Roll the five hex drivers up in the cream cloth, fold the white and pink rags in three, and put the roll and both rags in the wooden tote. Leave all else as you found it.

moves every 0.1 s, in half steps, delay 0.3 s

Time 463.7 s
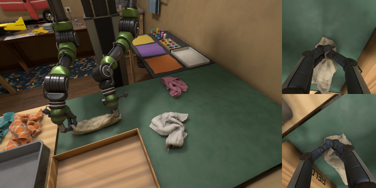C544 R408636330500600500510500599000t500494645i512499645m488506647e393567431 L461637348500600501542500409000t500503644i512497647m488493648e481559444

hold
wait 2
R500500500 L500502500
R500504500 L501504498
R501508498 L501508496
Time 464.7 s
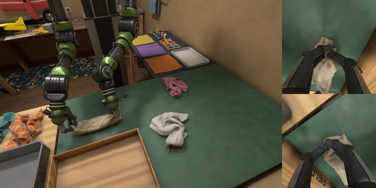C544 R408637329500600500510500599000t500494645i512499645m488506647e393567431 L461638348500600501542501409000t500503644i512497647m488493648e481558443

R503514497 L503514497
R502512501 L503512499
R502510501 L502512501
R501510503 L501510503
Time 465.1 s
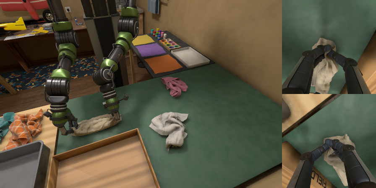C544 R408640328500600500510500599000t500494645i512499645m488506647e393567429 L462640347500600501542501409000t500503644i512497647m488493648e480557441

R501508503
L499504502
hold
hold
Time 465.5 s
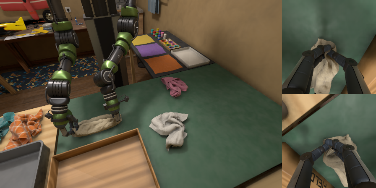C544 R409642328500600500510500599000t500494645i512499645m488506647e393566429 L462642346500600501542500409000t500503644i512497647m488493648e480557439

L501500503
hold
hold
Rt500523486i500487492m500479489 Lt500480487i500517490m500521489
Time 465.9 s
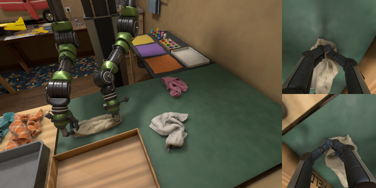C544 R409642328500600500510500599000t500494645i512499645m488506647e393566428 L462643346500600501542500409000t500503644i512497647m488493648e480556439

Rt500508494i500501497m500494495 Lt500495495i500503495m500507494
Rt500489500i500517501m500510499 Lt500513500i500487499m500491498
Rt500483500i500517501m500516499 Lt500519502i500482500m500485499
Rt500480502i500521502m500517500 Lt500523504i500479502m500484501
Rt500489501i500513501m500514500 Lt500513502i500488501m500489501
Ri500507501m500510501 Lt500505501i500495501m500496501
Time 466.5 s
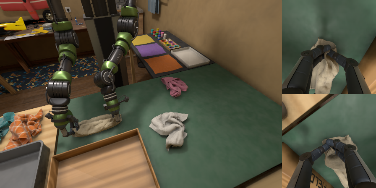C544 R409642328500600500510500599000t500494644i512503644m488508646e393566428 L462643346500600501542500409000t500504642i512496645m488491646e480556439

Rt500501500m500502500 Li500500501
Rt500501500m500498500 Lt500499500
Rm500497500 Lt500495498i500504499m500504499
Lt500493498i500505498m500505498
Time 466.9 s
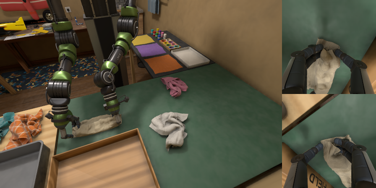C544 R409642328500600500510500599030t500476645i512522646m488524646e393566428 L462643346500600501542500409030t500524646i512477646m488477647e480556439

Lt500495499i500503499m500504499
Rm500499500 Lt500499500m500501500
hold
hold
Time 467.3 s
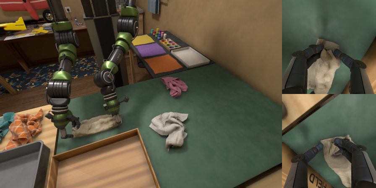C544 R409642328500600500510500599028t500477645i512522647m488523646e393566428 L462643346500600501542500409023t500520644i512480646m488480646e480556439

R499494502 L501492503t500501501i500499501
R497486501 L503486503
R496478501 L505478504i500499500
R497470501 L505472504
R504468501 L502468501500502500500t500503500i500498500m500497501
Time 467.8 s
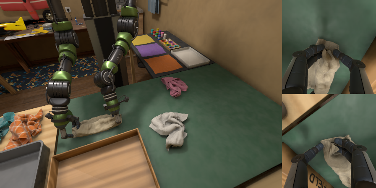C544 R409642328500600500510500599028t500477645i512522647m488522646e393566428 L462643346500600501542500409021t500519645i512481646m488481646e480556439

R512468502500498500500 L497468497500504500500
R525470502 L489470490500508500500t500503500
R534470501500496500500 L483470483500510500500m500499500
R540470501500494500500 L479470480500512500500
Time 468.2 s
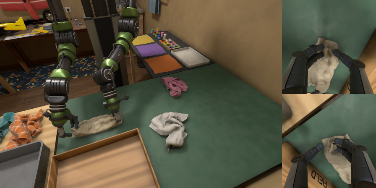C544 R408638328500600500510500599028t500477645i512522647m488522646e393567429 L462639346500600500541500409023t500520645i512480646m488480646e481558441

R542470502500494500500 L478472479500512500500
R537474502500494500500 L481476483500510500500
R529480502 L485480488500508500500
L492486493
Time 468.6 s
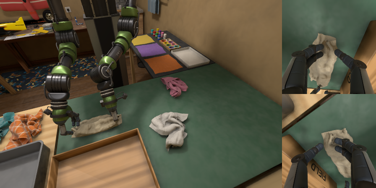C544 R413634328500600500508500600028t500477645i512522647m488522646e394566429 L460634344500600501537500407028t500523645i512478647m488478647e480557440

R510492501
hold
hold
hold
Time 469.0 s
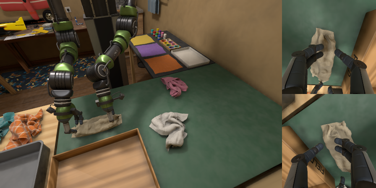C544 R418630328500600500506500600028t500477645i512522647m488522646e395566428 L457631341501600501532501405028t500523645i512478647m488478647e479555437

R502500501t500504500i500496500m500497500 L499502502t500496500i500504500m500505500
R504504501500498500500i500495500m500496500 L498504499t500495500i500505500
R506508500t500505500i500495500 L496508499497500501500i500505500m500505500
R508512501500496500500t500505500i500495500m500496500 L495510496t500495500i500505500m500505500
R510514501t500505500i500495500m500496500 L495512496t500495500i500505500m500505500
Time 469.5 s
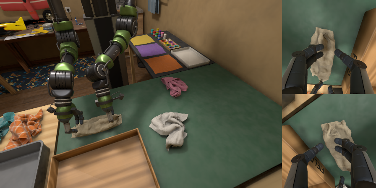C544 R418630328500600500506500600027t500478645i512522647m488522646e395566428 L457631341501600501532500405027t500522645i512479647m488479647e478555437

R510514501t500505500i500495500m500496500 L493512495t500495500i500505500m500505500
R511514500498496499500t500505500i500495500m500496500 L493512495t500495500i500505500m500505500
R511514500i500496500m500496500 L493512495t500497499i500503499m500503499
R510516501m500496500 L495512496t500490496i500508497m500509497
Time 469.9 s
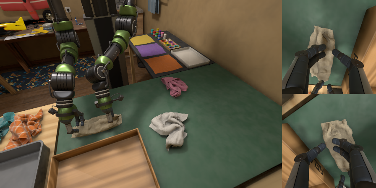C544 R419632327500600500504500600015t500484645i512516647m488517646e395566428 L456633340500600500532500405014t500516645i512485647m488485647e478554436

R508514503500498500500i500498499m500499500 L496512499t500497499i500502499m500503499
R505514504t500506498i500495498m500497499 L498514499t500493497i500505498m500506498
R503516503t500501500i500499500m500499500 L499514502t500505502i500497501m500497501
R501516503t500504498i500497499m500497499 L499516502t500504502
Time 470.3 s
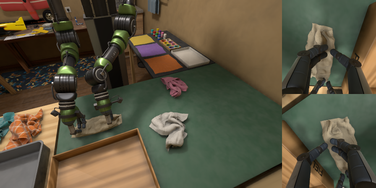C544 R421635327500600500502500600006t500489645i512511647m488513646e396566427 L455635339500600500532500405003t500510644i512490646m488490646e477553434

R499516502t500497501i500502501m500499501 L501516504i500497502m500496502
R499512504 L501514503
R501508504 L501510503
R501504503
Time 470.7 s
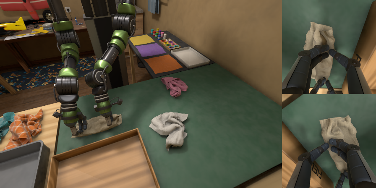C544 R422638327500600500502500600001t500491644i512508646m488511646e396566426 L455638338500600500532500405001t500509644i512491645m488492645e476552432

hold
hold
hold
hold
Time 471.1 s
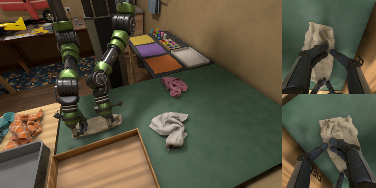C544 R421640327500600500502500600004t500489645i512510646m488510647e396566426 L454640339500600500532500405004t500511645i512490647m488490647e476551431

R501500503 L501500503
hold
R501502504 L501502504
R501502504 L501502504
R498504506 L500504506
R497502508 L499504508
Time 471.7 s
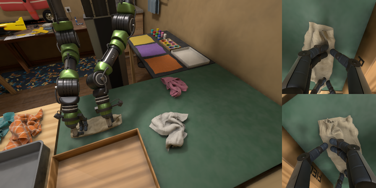C544 R421640327500600500502500600004t500489645i512510646m488510647e396566426 L455640339500600500532500405004t500511645i512490647m488490647e476551431

R496502511 L498502512
R497500514 L497500514
R497500516 L497500516m500498500
R497498516i500502501 L496500518
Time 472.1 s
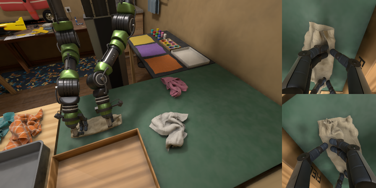C544 R421641328500600500502500600003t500489645i512509646m488510647e396566426 L454641339500600500532500405003t500511645i512490647m488491646e476551431

R497498516 L496500518
R497500516 L496498518m500498501
R497500516i500503501 L497498516499500502500
R496500518 L497500516
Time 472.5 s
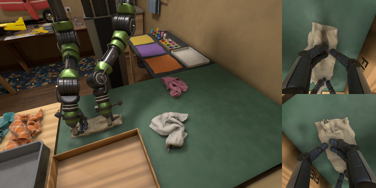C544 R420641330500600500502500600003t500489645i512509646m488510647e395566428 L454641341500600500532500405003t500511645i512490647m488491646e476552433

R497500516 L497500514
R498500512 L498500512t500500501
Ri500504501
Lm500499501
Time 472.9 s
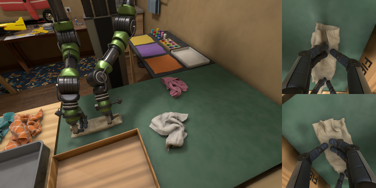C544 R420641332500600500502500600003t500489645i512509646m488510647e395567431 L453641343499600499532500405004t500511645i512490647m488490646e476554436

Ri500504502
Ri500504502
hold
Lt500500499
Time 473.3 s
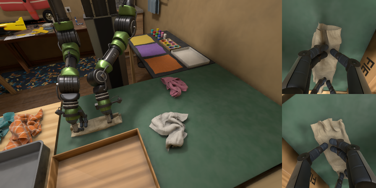C544 R419641333500600500502500600003t500489645i512509646m488510647e394567432 L453641344499600499532500405004t500511646i512490647m488490647e477555437

R501500504i500505502 L501500504
R500500506 L500500506
R499500510 L499498510
R495500513 L497498514
R495500515 L495500515t500499500
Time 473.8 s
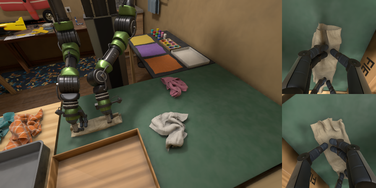C544 R419641333500600500502500600003t500489645i512509646m488510647e394567432 L453641344499600499532500405004t500511645i512490647m488490647e477555437

R494500517i500506502 L495500515
R496500518 L495500515
R496500518 L496500518
R496500518i500505502 L496500518m500498500
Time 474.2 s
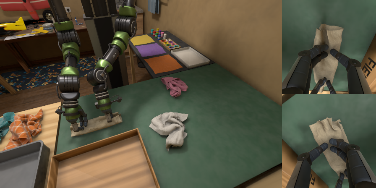C544 R419641335500600500502500600003t500489645i512509646m488510647e394567433 L452641346499600499532500405004t500512645i512490647m488490647e477556439

R496500518 L496500518
R496500518 L496500518m500498500
R496500518 L496500518
R496500518 L497500516
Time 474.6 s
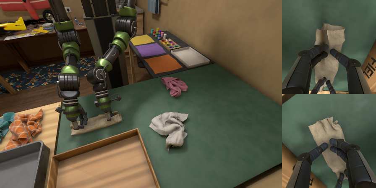C544 R418641337500600500502500600004t500489645i512510646m488510647e393568436 L451641348499600499532500405004t500511645i512490647m488490647e477557441

R494500517 L495500515
R494500517i500505503 L495500515
R495500515 L495500515
R497502516 L497500516
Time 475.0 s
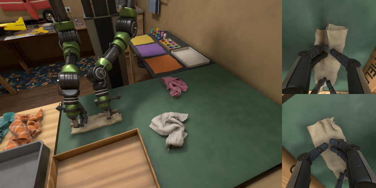C544 R417641339500600500502500600004t500489645i512510646m488510647e392568438 L450641351499600499532500405004t500511645i512490647m488490646e477558444

R497502516i500506502 L497500516m500498501
R497502516 L497500516
R496502518 L497500516
R497504516 L495500515
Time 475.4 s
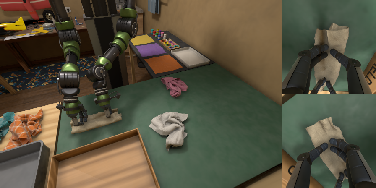C544 R416640341500600500502500600004t500489645i512510647m488510647e392568440 L450641353499600499532500405004t500511645i512490647m488490646e478559445

R497504516 L497500516m500499501
R497504516i500504501 L497502516t500500501
R497504516 L497502514m500501500
R495504515m500502501 L497502514
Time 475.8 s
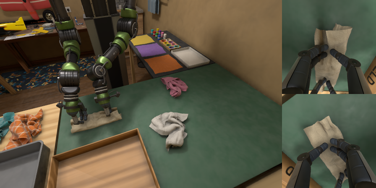C544 R416640344500600500502500600004t500489645i512511647m488509646e391568443 L449641355499600499532500405004t500511645i512490647m488489647e478560447

R495502513i500499499m500504501 L498502512
Ri500497499m500506502 L499502510
Ri500496499m500507503
Rm500508503
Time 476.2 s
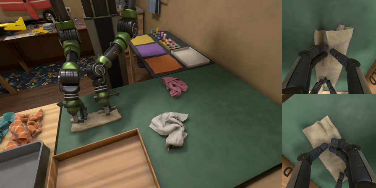C544 R415641346500600500502500600004t500489645i512514648m488506645e390568445 L448641357499600499532500405004t500511646i512490647m488490647e478561449

Rm500508503 Lt500501499
Rm500509504 Lm500499500
Rm500510504
hold
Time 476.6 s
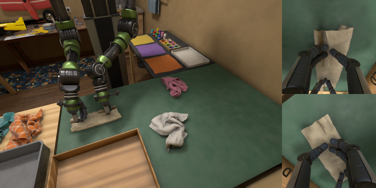C544 R415641347500600500502500600002t500489645i512511647m488506645e390568445 L448641358499600499532499405003t500511646i512490647m488490647e479561450

Rm500510504
Rm500511504
R501502504 Lt500500501
R499502508 L500500506
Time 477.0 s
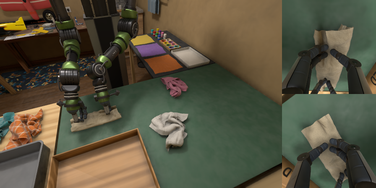C544 R415641346500600500502500600003t500489645i512510647m488507645e390568445 L448641358499600499532500405004t500511645i512490647m488490646e478561450

R499504510m500511505 L499500508
R497504514 L497500514
R496504518m500511505 L497502516m500498501
R495504520m500511504 L496502518t500499500
R495506520 L495500515
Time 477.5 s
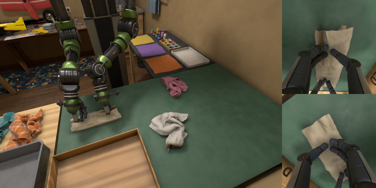C544 R415641347501600500502500600003t500489645i512510647m488509646e390568446 L448641358499600499532499405004t500512646i512490647m488490646e479561450

R494506517 L495500515
R494504517m500509503 L495500515
R493504519 L496500518
R495504520m500507502 L496500518m500499500
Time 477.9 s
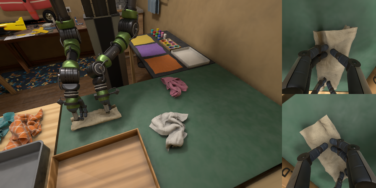C544 R414640349501600500502500600004t500489645i512510647m488511647e389568448 L447641361499600499532500405004t500511646i512490647m488490647e479562452

R496500518m500498499 L496500518m500499500
R496500518m500497499 L496500518m500499500
R496500518m500496499 L494500517
R497500516m500497499 L495498515
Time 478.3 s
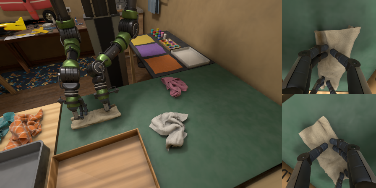C544 R413641351500600500502500600007t500489645i512510647m488516649e389568450 L446641363499600499532500405004t500511646i512490647m488490646e479563454

R495500515m500498499 L497498516
R495500515m500499499 L497500516
R495500515m500499499 L497500516
R497500516i500501500 L497500516
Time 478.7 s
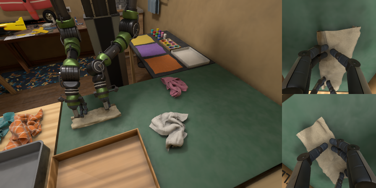C544 R412641354500600500502500600005t500489645i512510647m488511647e388568453 L445641365499600499532500405004t500511646i512490647m488490646e480563456

R497500514 L497500514t500500499
R499500510m500501501 L496500511
hold
hold
